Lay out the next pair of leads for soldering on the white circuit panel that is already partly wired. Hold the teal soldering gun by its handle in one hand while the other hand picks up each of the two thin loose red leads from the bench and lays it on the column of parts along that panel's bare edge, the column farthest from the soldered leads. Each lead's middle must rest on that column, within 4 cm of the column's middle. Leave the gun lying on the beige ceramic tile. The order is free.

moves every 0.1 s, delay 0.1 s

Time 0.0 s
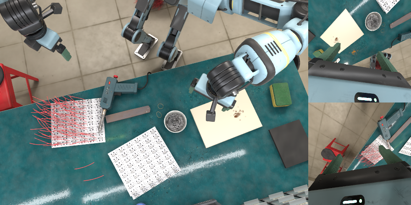C578 R421700338500600501587501450110e392662407 L547708298499600499413500550110e610662342

hold
R500502500e498506499 L500502500
R500508500e495519494 L500508500e499505500
R499516499e493530491 L499515499e499511500
R499521499e493536491 L499520499e499518498
R500525499501500500500e493538491 L500525499e500523497
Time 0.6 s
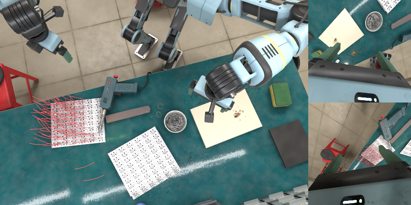C578 R421707338500600501587501450110e389674404 L547714297499600500413500550110e610667342

R500527500e493537492 L500526500501500500500e501524497
R500524500e494532493 L500523500e500522497
R499520500e495529494 L500520500e500521498
R500520500e495529494 L500520500e501523498
R500520500e495529494 L500520500e501524498
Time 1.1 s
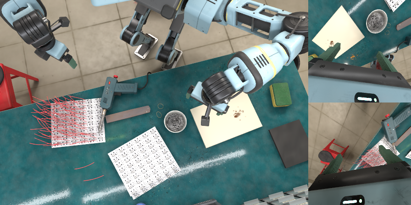C578 R421721338500600502587501450110e386692400 L547728297499600500413499550110e610680340

R500520499e496528494 L500520500e500524498
R500520500e496529493 L500520500e500525497
R500520500e495530493 L500521500e501525497
R500518500e496526494 L500518500e501523498
R500518501e496523495 L500518500e500523498
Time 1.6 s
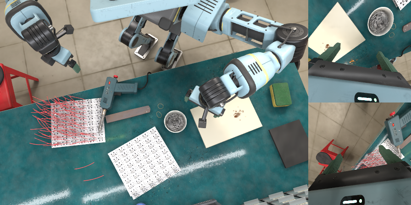C578 R421731338500600501587501450110e384707397 L547738297499600500413499550110e611693339

R500517501e496521496 L500517501e500524499
R501513501e497518496 L500513501499500500500e500524499
R501506501499500500500 L501506501e501514501
R501500501
hold
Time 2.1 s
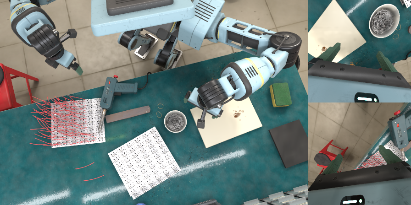C578 R421736338500600500587501450110e382715395 L547743298499600499413500550110e611702339

hold
hold
hold
L499500500
L495497496499502503500
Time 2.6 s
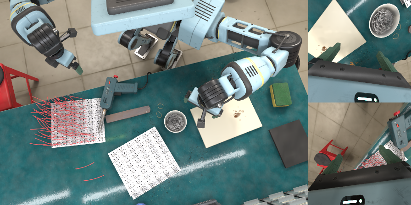C578 R421736338500600501587501450110e382715395 L547743297499600499414499550110e611702339

L487491490497506508500e497494501
L478483483495510513500e494488503
L471473476491513516500e492485503
L466465470487515519500e491484503
L464458466483516520500e490483504
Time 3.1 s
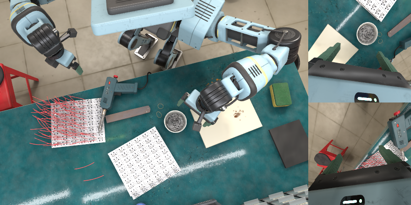C578 R421736338500600501587501450110e382715395 L534731287473596489427488567110e608695340

L466453466480515519500e490484504
L470450467478513517500e490485504
L476454473480510514500e492488504
L483464480484507510500e494491503
L491478488490503506500e497495502
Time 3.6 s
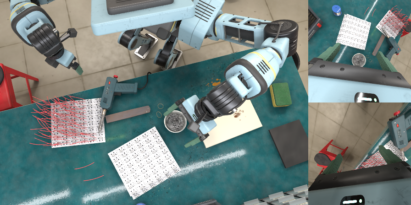C578 R421736338500600501587501450110e382715395 L519707272445576467447498585110e602688342

L497490495495501503500e499499501
hold
hold
hold
R505501498501503498500e502497499 L500501500
R510502496502507496493e505493497
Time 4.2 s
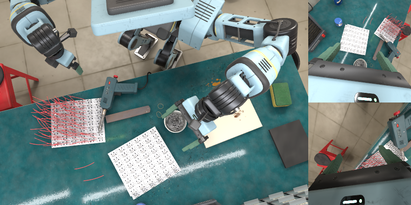C578 R422736338501600501586500448110e382714395 L519705270442573464448500585110e602687342

R516503495503511494500e506492497
R520503493504514493494e508493495
R522502492505515492500e510496491
R523503492505515491495e508502491
R523504491504516491500
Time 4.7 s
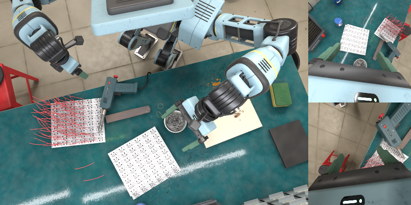C578 R431738335513599507572495430094e387712392 L519705270442573464447500585110e602687342

R523504491504516491496
R524503491505515491500
R523503491505515492495
R522504491504516492500
R522504491504516491496
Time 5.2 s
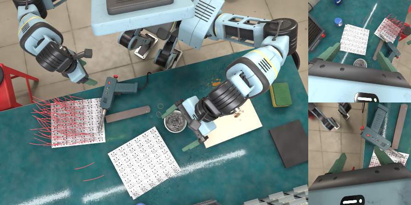C578 R444740330531595509546493412085e390715387 L519705270442573464447500585110e602688342

R523504491504515491500
R523504490504515491496
R523504490504515491500
R522503490505515492497e502505498
R521503491505515492500e501503499
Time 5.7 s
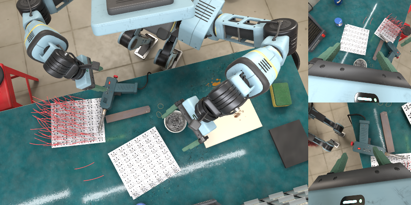C578 R457742324548587504517496402074e392719384 L519705270442573464447500585110e602688342

R519503492504513493500
R514503494502510494500
R508502496501506496500
R503500498501503498500
hold
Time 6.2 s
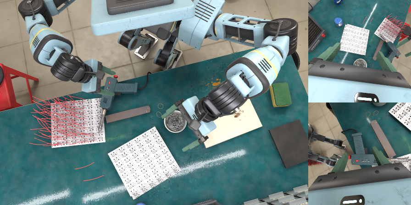C578 R464743321557582499498500400074e393721383 L519705270442573464447500585110e602687342

hold
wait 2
L503500499
L507499498500499500500
L511499497500498501500
L515500496500497501500
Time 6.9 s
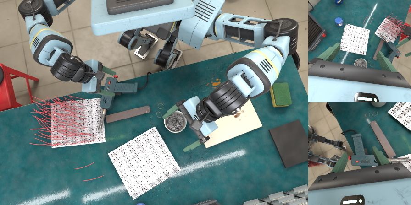C578 R465743321558582499498501400074e393721383 L521705270442573464447500585110e604689343

L519500495500496501500e509505507
L522500495499496502500e511506508
L525501495499496502500e514509508
L528503494500495503500e515512507
L530505494500494503500e516515507
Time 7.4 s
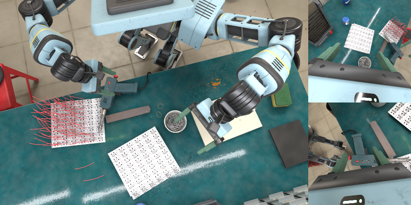C578 R465743321558582499498501400074e393721383 L533705267443571459441499580110e610693347

L531507494500495503500e516517507
L531509494500495503500e516518507
L530511494501495504500e516521506
L528514495502496504500e515523504
L525517495502497504500e513525502
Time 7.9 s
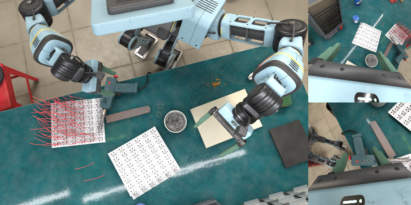C578 R465743321558582499498501400074e392721383 L550710264442567454433493574110e619705350

L521520495502497504500
L516521495502498504500
L511522495502499504500e508527497
L505523495502501504500e505529492
L499524495502502503500e502528489
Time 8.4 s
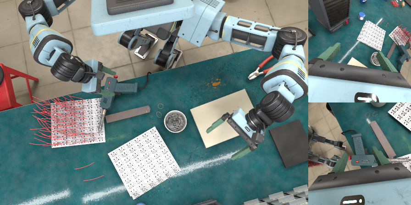C578 R465743321557582499498501400074e392721383 L559721261438563454432485572110e624720348

L493523495502502502500e499526487
L487520495502504502500e496524485
L482518496501505501500e494522484
L478517496501505501500e493519483
L475513497500506500500e490516482
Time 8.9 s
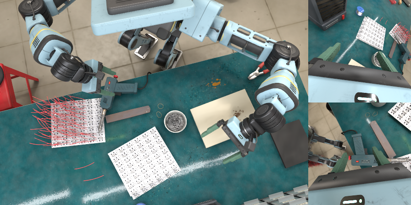C578 R465743321557582499498501400074e392721383 L553732258432562460438480576110e622733340

L473510498499507499500e488513481
Re499500500 L471508499499507498500e487510481
Re499500500 L470505500499506498500e486506481
L470502501498506497500e486504481
L470501501497507497500e486502483
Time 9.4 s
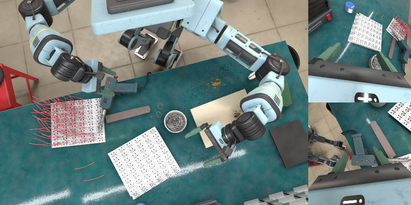C578 R465743321557582499498501400074e393721383 L538737257429563468447482583110e615738330

L472499502497507497500e487498485
L475497503496506496500e488494487
L477497503496505496500e488494488
L479497502497504496500e488495489
L482496502497504496500e489494490
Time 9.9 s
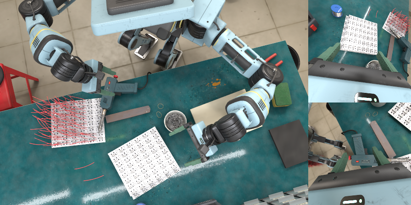C578 R465743321557582499498501400074e393721383 L523736258431567472456492589110e607735322

L484495502497503497500e489494491
L487496502497503497500e493494494
L490498502497502497500
L492497502498501498500
L494498501499501499500
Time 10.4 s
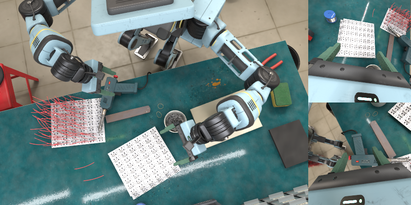C578 R465743321557582499498501400074e393721383 L516734259434569472460499592110e603733319

hold
L500500500
hold
hold
R506510502
R513520503500501500500
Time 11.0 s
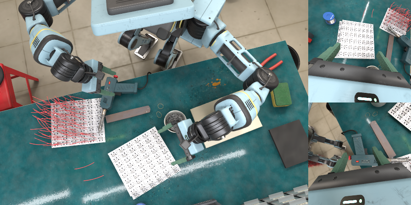C578 R466745321557582499498501400074e392722383 L515734260434569472461500592110e603733319

R517526504
R518528504500501500500
R517526502
R516524500
R514520500
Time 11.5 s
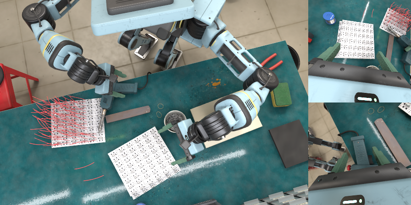C578 R475759323557582498496501400074e393729381 L515734260434569472461500592110e603733319

R511516500
R506509500
hold
hold
hold
R500500500500500500460
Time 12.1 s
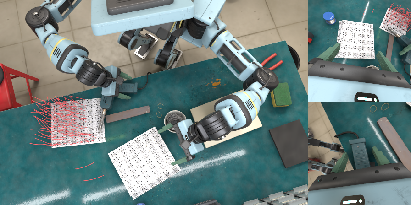C578 R478763323557582498496501400074e395731380 L515734260434569472461500592110e603733319

R500500500500500500460e500495501
R500500500500500500460e500495501
R499499499500500500460e500499500
R499500500500500500460
R500500500500501500490
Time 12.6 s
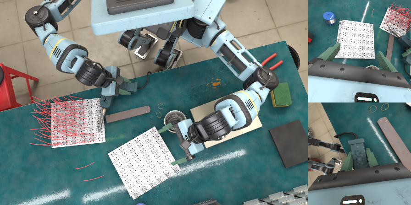C578 R478763323558582498497501400037e395730380 L515734260434570472461500592110e603733319

R500500500500501500490
R500500500500500500490
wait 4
R500489500
R500477500
R499468500
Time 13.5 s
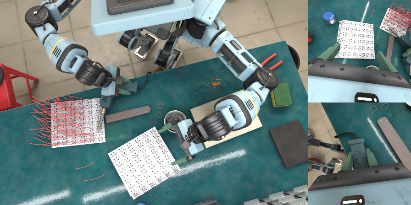C578 R478760323558582499496501400037e395727380 L515734260434570472461500592110e603733319

R496466502499500501500 L498500500500501500493
R487468508499502501500 L490502496
R477474514500505500500 L481503492500500500482
R466485520500507500500 L468505488500500499500
R459494524500508500500e464497535 L459506484500501499485
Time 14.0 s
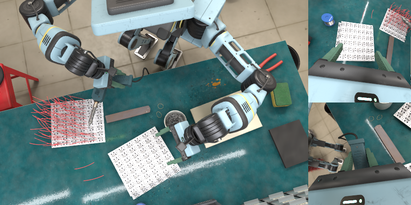C578 R468744328557582494489500401037e388721387 L507735256434570473462500592090e596732314

R456497525500509500500 L455507482
R457497526500509500500 L454507481500501500485e460495482
R457498526500509501500 L454507481500501499500
R456498526500509501500 L453506481500500499485
R456498526500509500500 L453507481500500499500
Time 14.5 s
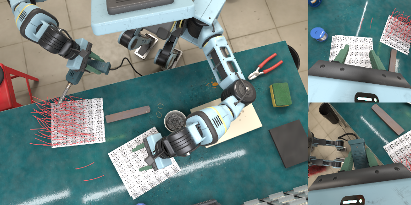C578 R447743341555582485473500404037e370722410 L484739247434571475464500593055e572730304

R456498526500508500500e480505545 L454508480499501500484
R456498526500508501500e484503546 L454508480499501500500e446495494
R457497525501509501500e487504544 L454507481500500499491e444492501
R461497523500508501500e491504540 L457508483
R466499521500507501500e494505536 L462515485499500500500
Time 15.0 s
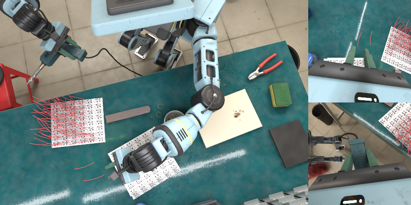C578 R423742355552582475457500410037e361725435 L458743236435572476465500594024e542728302

R476499514500505500500 L473517488
R485498509500503500500 L483514493500500500500
R493499504 L492508496
hold
R500500500 L501500499
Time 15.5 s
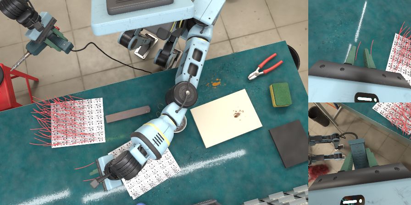C578 R413742361550582472451500413037e360727443 L447750232435572476466500594024e527728305

R500499500500500501500
hold
L500500500
hold
hold
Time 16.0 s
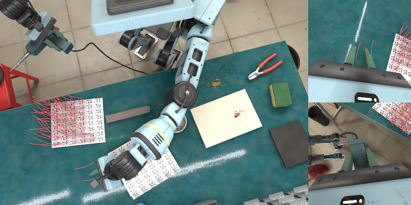C578 R413741361550582472451500413037e360727442 L448750231435572476465500594024e528728305

hold
hold
hold
hold
hold
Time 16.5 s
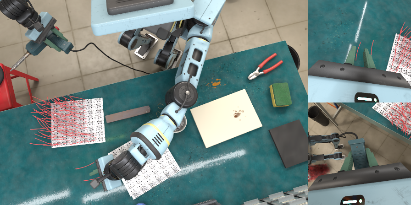C578 R413741361550582472451500413037e360727442 L448750231435572476465500594024e528728305

L498510501500502500500
L497520501500504500500
L497523501500503500500
L498519500
L500514500
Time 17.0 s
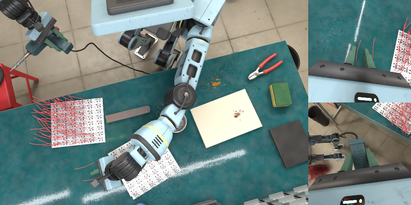C578 R413742361550582472451500413037e360727442 L446757232434572479469500595024e528733304

L501510500500501500500
L501506500
hold
hold
L500501500
L500503500
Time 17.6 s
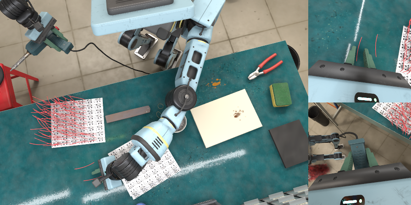C578 R413741361550582472451500413037e360727443 L447761232434572479470500595024e528735304

hold
hold
L500501500
L500501500500500500483
hold
L500500500
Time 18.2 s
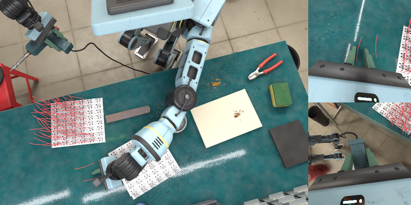C578 R413741361550582472451500413037e360727443 L446762232434572479470500595009e528735304

hold
hold
hold
L500500500500500500497
hold
hold
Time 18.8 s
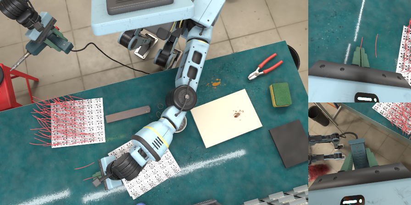C578 R413741361550582472451500413037e360727443 L447762232434572479470500595001e528735304

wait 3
L500490500
L500481500
L500478501
L500482500
L499489500
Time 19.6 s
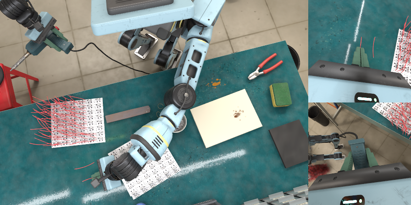C578 R413741361550582472451500413037e360727442 L447754232434572479470500595001e526730305

hold
hold
hold
L500492507
L499485515500499500500
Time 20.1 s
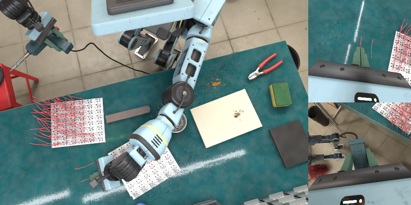C578 R413742361550582472451500413037e360727442 L446751233434572479470500595001e527730305

L500485520500495500500e531496493
L499489522500491500500
L500495520500487500500
L500498517500484500500
L501499516500482500500
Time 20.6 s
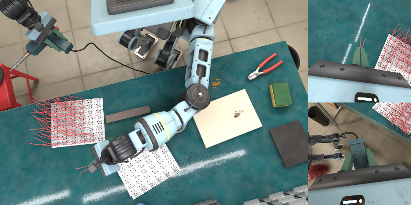C578 R413742361550582472451500413037e360727443 L446746244439572466452500588001e541728302

L501499517500482500500
L500499518500483500500e507489502
L500500518500483500500
L501500518500482501500
L501500519500482501500
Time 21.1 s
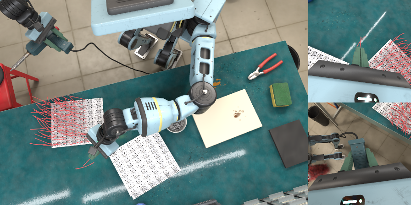C578 R413741361550582472451500413037e360727442 L446747253454572448426500567001e544723303

L501499518500482500500
L501500518501482500500
L502500519500482500500e486490504
Re500499500 L502499519500483500500e485488506
L502499519500483500500
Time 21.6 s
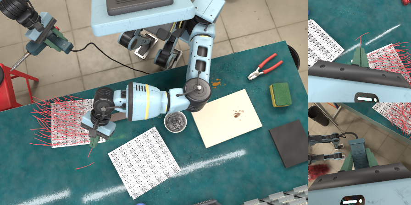C578 R413742361550582472451500413037e360727442 L447747264473572436408500538001e537718305

L502499519500482500500
L502502519500482499500
R499500500 L501500519500482500500
L502500519500483500500
L502501519500483500500
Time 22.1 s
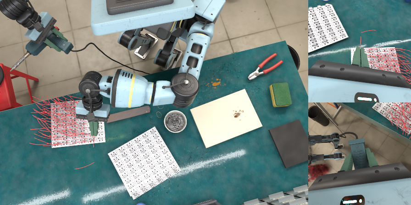C578 R413741361550582472451500413037e360727443 L448746275498572430400500502001e526715308

L501504519500485500500
L501507520500488500500e485499507
L501511517e490501503
L499513513500498500500e495504501
L500510506
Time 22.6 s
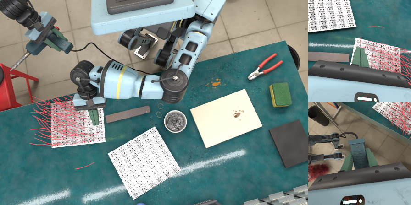C578 R413742361550582472451500413037e360727443 L448751284508572431401500488001e519716311

L500503502
hold
hold
L501508501
L501515502500499500500
L501515501
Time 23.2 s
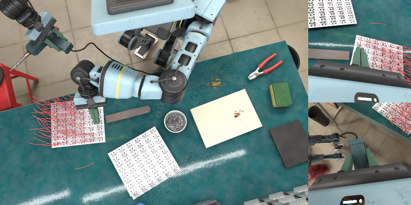C578 R413742361550582472451500413037e360727443 L448755285509572431401500487001e519718310

L501511501
L501509500
L500507500
L500504500
hold
